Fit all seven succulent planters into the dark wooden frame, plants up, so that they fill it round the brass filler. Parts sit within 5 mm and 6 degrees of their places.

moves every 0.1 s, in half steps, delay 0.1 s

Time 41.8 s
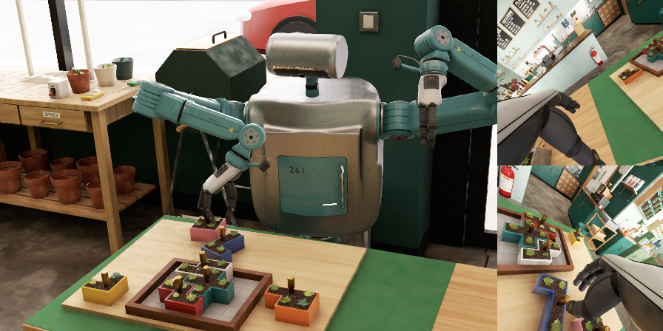C521 R472686638500600500406500467028t515525624i523569626m506568625e432614668 L598631622500600500519500598096t515512623i521394624m504394625e661626658

hold
hold
R500514500
R500530500
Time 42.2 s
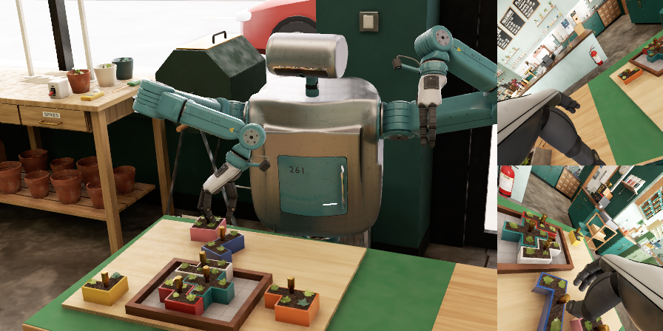C521 R472686638500600500406500467028t515525624i523569626m506568625e432614668 L598631622500600500518500598096t515512623i521394624m504394625e661626658

R500546500
R499552498
R499540498498502501500
R498524501
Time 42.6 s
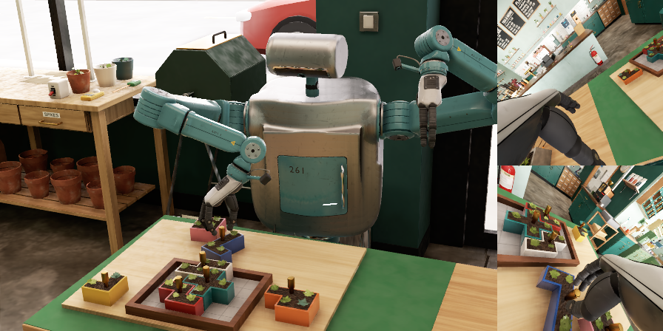C521 R472696638500600501406500467028t515525624i523569626m506568625e432619665 L598631622500600500518500598096t515512623i521394624m504394625e661626658

R500512500500500500500
hold
R500500500
hold
Rt500502500i500497500m500498500
Rt500505500i500494500m500495500
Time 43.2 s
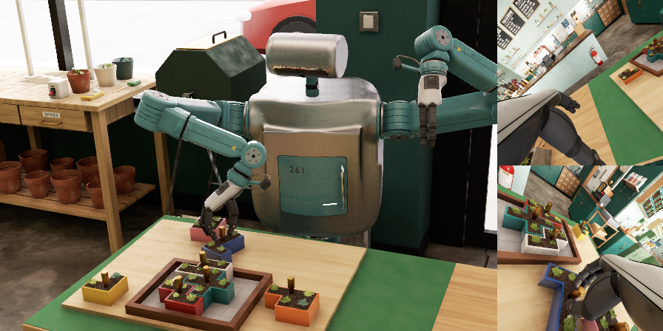C521 R472698638500600500406500467028t515525624i523569626m506568625e433621663 L598631622500600500518500598096t515512623i521394624m504394625e661626658

hold
Rt500504500i500494500m500495500
Rt500503500i500494500m500495500
Rt500503500i500494500m500495500
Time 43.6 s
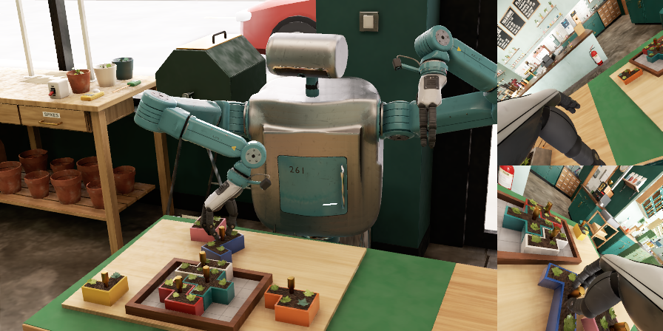C521 R472698638500600500406500467017t515530624i523562626m506563625e433621663 L598631622500600500518500598096t515512623i521394624m504394625e661626658

Rt500503500i500494499m500495500
Rt500499500i500494499m500495500
Ri500499500m500495500
Rm500495500
Rt500504499i499497499m500499499
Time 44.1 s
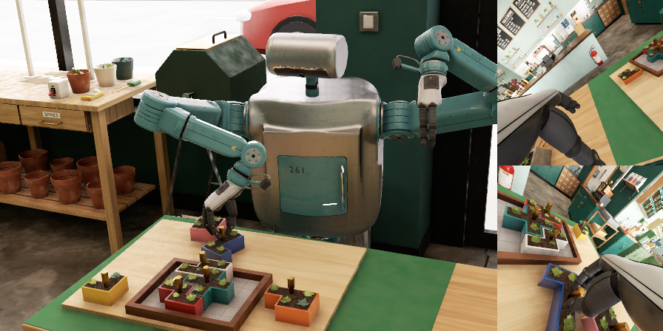C521 R472698638500600500405500467011t515530624i524557626m507555626e433621663 L598631622500600500518500598096t515512623i521394624m504394625e661626658

Rt501512497i499493497m500496497
Rt501515496i499492497m499495496
R500492500m499494497
R500482500
R500468500t501513496i498491497
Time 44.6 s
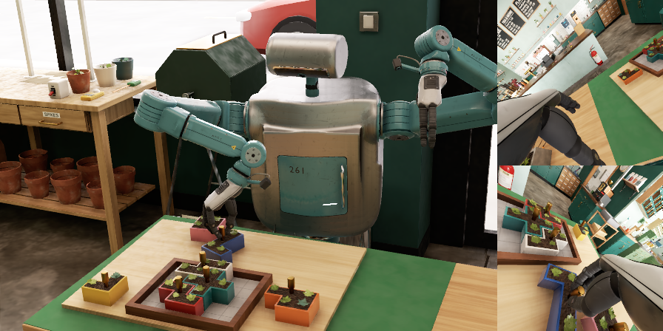C521 R472697638500600500406500467007t515533624i525556625m506554624e433620663 L598631622500600500518500598096t515512623i521394624m504394625e661626658

R500452500t501515495i497490496e496470518
R500432500t502517494i497489496m500494497e501448529
R500420500m500493497e506434538
R500422500e506446536
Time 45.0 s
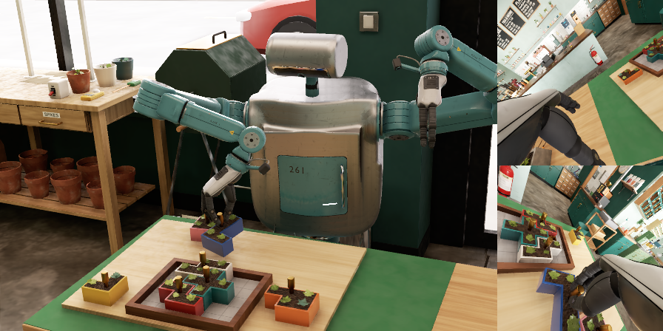C521 R472683638500600500406500467006t515534624i525556626m506554624e433610670 L598631622500600500518500598096t515512623i521394624m504394625e661626658

R500432500t502517494i497488495e501464529
R500452500e500478519
R500470500
R500486500
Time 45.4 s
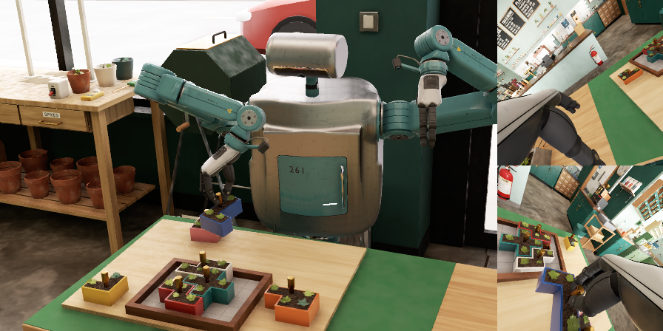C521 R472672638500600500406500467006t515534624i525556626m506554624e433604674 L598631622500600500519500598096t515512623i521394624m504394625e661626658

hold
hold
R495498491498498501500
R485496480498496501500
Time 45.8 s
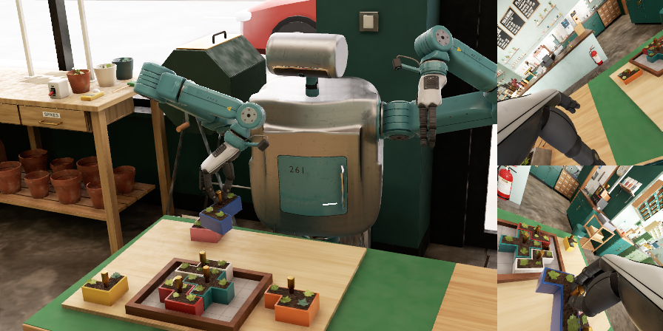C521 R471672637500600500406500467006t515534624i525556626m506554624e432605675 L598631622500600500518500598096t515512623i521394624m504394625e661626658

R470496460496492499500
R456496443494488500500
R444498426494484500500
R439500417492482501500e470526516
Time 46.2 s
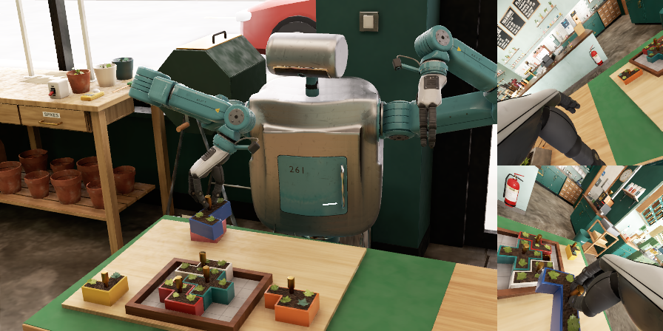C521 R464671628500600497408499460006t515534624i525556626m506554624e428607676 L598631622499600500518500598096t515512623i521394624m504394625e661626658

R434498415492482501500e477522514
R433498413490482501500e478522511
R433498413490482501500e483522506
R435498412490480501500e489524497
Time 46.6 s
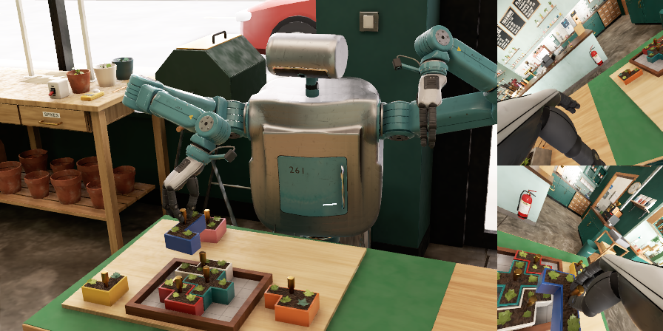C521 R450672609501600492414496449006t515534624i525556626m506554624e423613679 L598631622499600500518500598096t515512623i521394624m504394625e661626658

R435498412490482501500e490526495
R439502417492486501500t503517494i496488495m500494497e498520488
R453518434494490500500
R467536452
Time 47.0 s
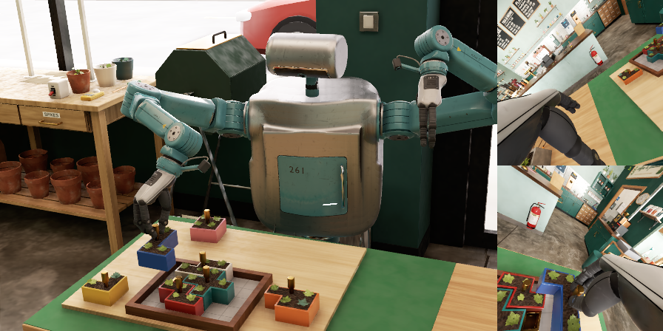C521 R436672591501599488420494440006t515534624i524556626m507554624e421618678 L598631622500600500518500598096t515512623i521394624m504394625e661626658

R483546474
R497544491
R502530499
R501518502m499495498
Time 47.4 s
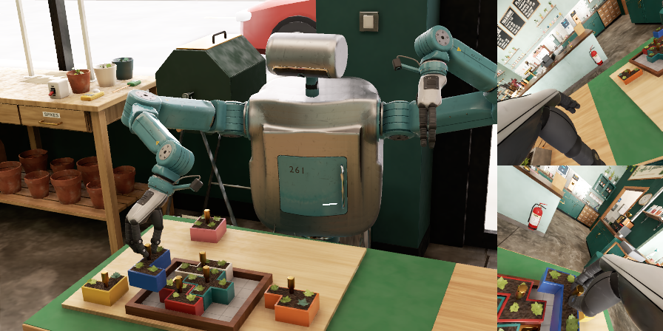C521 R433682586501599487421493439006t515534624i523556626m507554624e422623674 L598631622500600500518500598096t515512623i521394624m504394625e661626658

R500508500
hold
hold
hold
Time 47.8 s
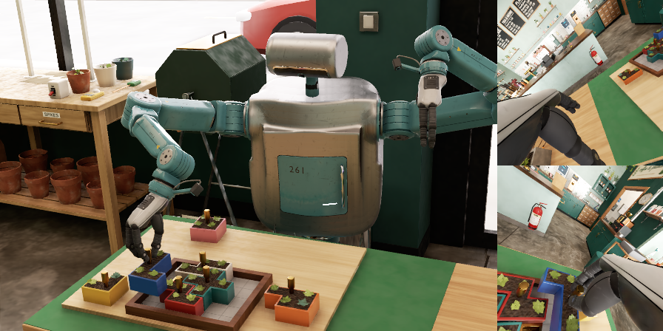C521 R433684586501599486421493439006t515534624i523557626m506554624e421624674 L598631622500600500518500598096t515512623i521394624m504394625e661626658

hold
R501502502498492501500
R501506502496486499500
R501506502496490499500
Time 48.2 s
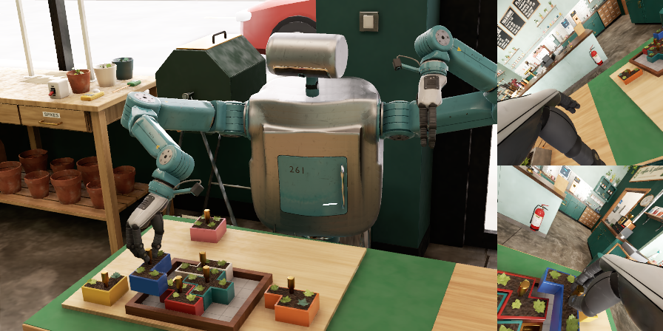C521 R433684586502599486424492436006t515534624i523557626m506554624e421624674 L598631622499600500518500598096t515512623i521394624m504394625e661626658

hold
hold
hold
R500498500499500498500
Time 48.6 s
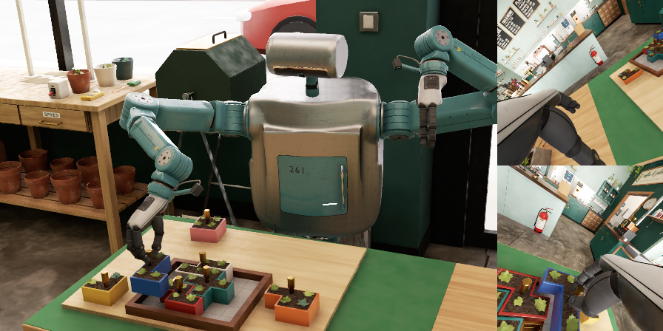C521 R433685586503599484426491434006t515534624i523557626m506554624e420625676 L598631622500600500518500598096t515512623i521394624m504394625e661626658

R500502500
R500508500e502498499
R502512499e503498497
R502514499t502518494i498487495m500496499
